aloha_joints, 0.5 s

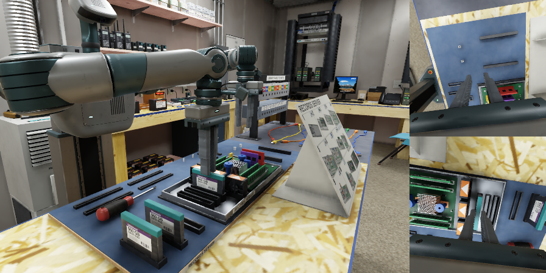R joints 90 16 -83 88 -90 97 -112, 631 -15 92, 0 0 -100, 6 -100 0, 16. L joints 118 61 -111 116 103 -88 -34, 517 356 139, 0 0 -100, 100 6 0, 33. Torso joints 630. Camera 993 -475 325, -61 75 -24, 78 63 0
[2.062, 1.070, -1.936, 2.030, 1.801, -1.533, -0.597, 0.26, 1.577, 0.273, -1.448, 1.528, -1.572, 1.692, -1.947, 0.13, 0.630]

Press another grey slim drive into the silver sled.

[2.060, 1.070, -1.936, 2.027, 1.802, -1.532, -0.599, 0.26, 1.626, 0.421, -1.410, 1.542, -1.525, 1.753, -2.074, 0.13, 0.630]
